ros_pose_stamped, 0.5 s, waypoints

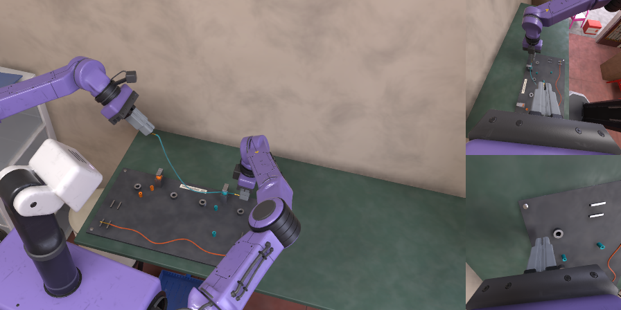R 627 -167 52, -1 8 -100, -99 -12 0, 2. L 527 90 323, 8 -71 -70, -99 -11 0, 2. Base. Camera -242 -426 1196, 65 23 -73, 37 -93 4
right_pose: {position: {x: 0.6270, y: -0.1674, z: 0.0522}, orientation: {x: -0.748, y: 0.662, z: 0.033, w: 0.027}}
right_gripper: {position: 0.0024}
left_pose: {position: {x: 0.5267, y: 0.0896, z: 0.3232}, orientation: {x: 0.689, y: -0.614, z: 0.288, w: 0.255}}
left_gripper: {position: 0.0022}
base: {forward: 0.0000, left: 0.0000, turn_left: 0.000}

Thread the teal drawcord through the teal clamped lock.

right_pose: {position: {x: 0.6056, y: -0.2433, z: 0.0984}, orientation: {x: -0.748, y: 0.662, z: 0.032, w: 0.026}}
right_gripper: {position: 0.0004}
left_pose: {position: {x: 0.5462, y: 0.0570, z: 0.2333}, orientation: {x: 0.689, y: -0.613, z: 0.290, w: 0.254}}
left_gripper: {position: 0.0000}
